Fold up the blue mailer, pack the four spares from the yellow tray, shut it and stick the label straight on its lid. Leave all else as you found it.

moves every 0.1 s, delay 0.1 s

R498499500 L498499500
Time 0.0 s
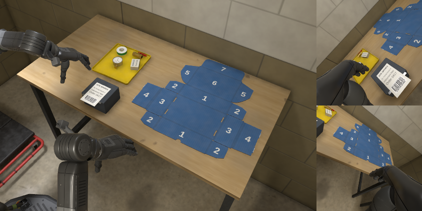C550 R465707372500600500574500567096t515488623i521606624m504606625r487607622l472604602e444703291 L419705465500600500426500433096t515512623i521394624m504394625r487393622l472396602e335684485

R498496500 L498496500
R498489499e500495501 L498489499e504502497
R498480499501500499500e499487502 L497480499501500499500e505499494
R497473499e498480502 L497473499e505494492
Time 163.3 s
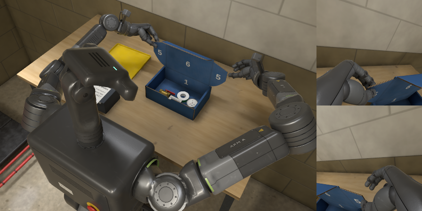C550 R574701466434562543554500584030t515525624i523569625m506569625r490541566l479539560e580641354 L497707514566561457446499416000t515462624i523449625m506449626r490457556l478458551e400705462

Lt503482493i498508497
Le494491503
Le489483505
Le486478505
Le488477505
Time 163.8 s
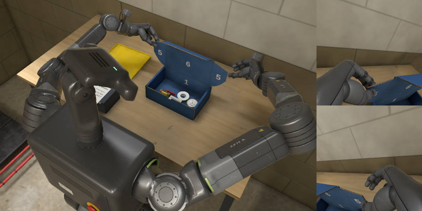C550 R574701466434562543554500584030t515525624i523569625m506569625r490541566l479539560e580641354 L498707514566561457446500416000t515462624i523449626m506449626r490457556l478458551e398702463

Le490477505
Le491478504
Le493478504
Le494478503
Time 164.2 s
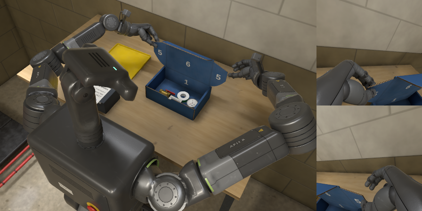C550 R574701466434562543554500584030t515525624i523569625m506569625r490541566l479539560e580641354 L498707514566561457446499416000t515462624i524449626m506449626r490457556l478458551e393693464

Le496478503
Le497479503
Le497480502
hold
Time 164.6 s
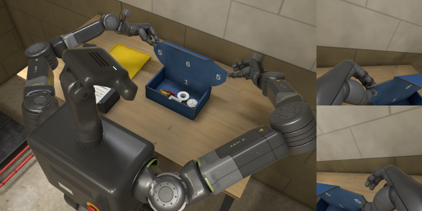C550 R574701466434562543554500584030t515525624i523569625m506569625r490541566l479539560e580641354 L498707514566561457446499416000t515462624i524449626m506449626r490457556l478458551e391685465

Le500491501
hold
hold
hold
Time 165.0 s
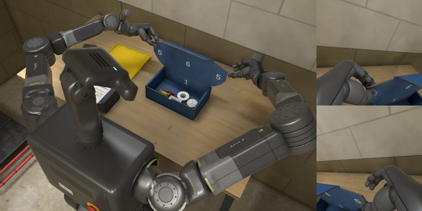C550 R574701466434562543554500584030t515525624i523569625m506569625r490541566l479539560e580641354 L497707514566561457446499416000t516462624i524449626m506449626r490457556l478458551e390680466

R493504502t500503500i500498500m500497500 L499498498t502481492m499509495
R486510505t500504500i500497500m500495500 L499498497t502480492i498509496m499510495
R481515508500501501500t500504500i500497500m500495500
R483514508t500504500i500497500m500495500 Lt503479492
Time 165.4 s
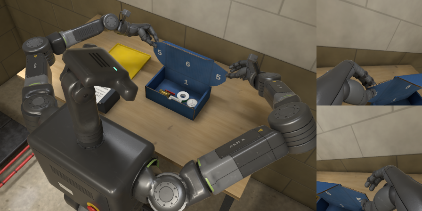C550 R570704467434562543554500584024t515527624i523567625m506566625r490541566l479539560e580642355 L497707514566561457446499416000t515462624i524449625m507449626r490457556l478458551e390680466

R489509504t500504500i500497500m500495500
Ri500497500m500495500 L500498498
R500499499t500503500i500497500m500495500
Rt500503500i500497500m500495500
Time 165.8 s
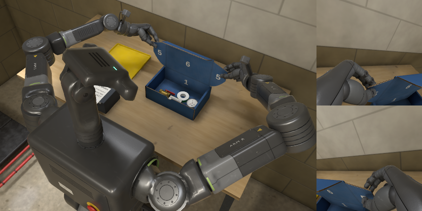C550 R567707469434561543555501583015t515532624i523564625m506560625r490541566l479539560e580645358 L497707514566561457446499416000t516462624i524449625m507449626r490457556l478458551e390680466

Rt500504500i500497500m500495500
Rt500504500i500497500m500495500
Rt500504500i500496500m500495499
R500499498500501500500t500504500m500499499 L500499498500499500500
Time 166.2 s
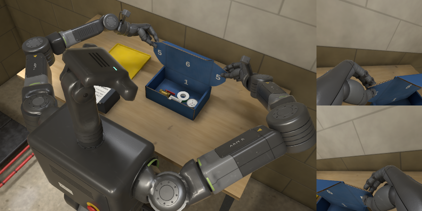C550 R567707469434561543555501583006t515536624i523560625m506554626r490541566l479539560e580645358 L497707514566561457446499416000t516462624i524449625m507449626r490457556l478458551e390680466

R498499496500506500500t500504500i500496500m500501500 L498499496500494500500
R497498494500512500500t500499500i500496500m500501500 L497498494500488501500
R495498493500516500500i500496500 L496498492500484501500
R494498493500517500500i500496500 L496498492500483500500e487476496
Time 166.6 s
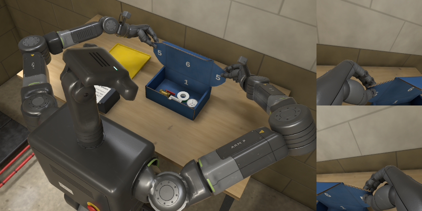C550 R566707469439561550563501577003t515538624i523555625m506555626r490541566l479539560e581645356 L497707513570562464455499411000t516462624i524449625m507449626r490457556l478458551e387678465

R494499493500517500500i500496500e508512489 L497499491500483500500e490480496
R493500493500517500500t501506498i500499499m500497498l500500499e510519490 L498499490500483500500
R493500493499517499500t501514496i499496498m499493497r500500497l500500498e510523492 L498499489500482500500m498512493
R491500492500518499500t502520492i498494496m499490495l500500497e507523498 L498499488500481500500
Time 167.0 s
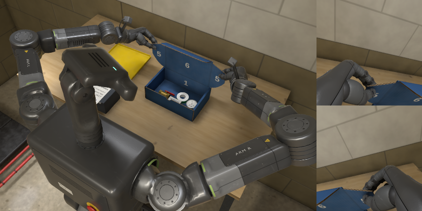C550 R564707467452561563580501560001t515538624i523552625m507555625r490541566l479539559e584648351 L496708511576562481477500403000t515461624i524450625m508447627r490457556l478458551e382671463

R488500491500521500500t502518493i498493497l501500497e504524506 L499499485499478500500
R484500491500523500500m499489495r500500497e501524514 L500499482500476500500
R481499493500524500500t503515494m499488494l501501497e498524524 L502498479500475499500t504481492m496514492
R477499495500524500500r499500497e492525533 L506499477500475499500
